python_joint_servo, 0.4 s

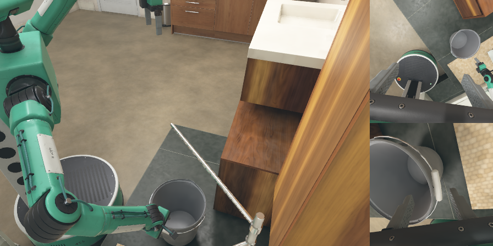R joints 15 82 -64 93 94 -25 -128, 397 -553 333, 27 22 -94, -74 -57 -35, 63. L joints 135 -4 -110 57 -40 98 -124, 570 -100 1012, 0 0 -100, 0 -100 0, 110. Torso joints 485. Camera 251 -1063 1374, 33 68 -65, 90 -43 1
right.servo_j([0.255, 1.432, -1.113, 1.628, 1.638, -0.428, -2.240])
right.gripper.move(0.063)
left.servo_j([2.363, -0.078, -1.925, 0.992, -0.703, 1.711, -2.156])
left.gripper.move(0.110)
torso.move(0.485)

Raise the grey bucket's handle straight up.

right.servo_j([0.251, 1.414, -1.109, 1.603, 1.659, -0.429, -2.280])
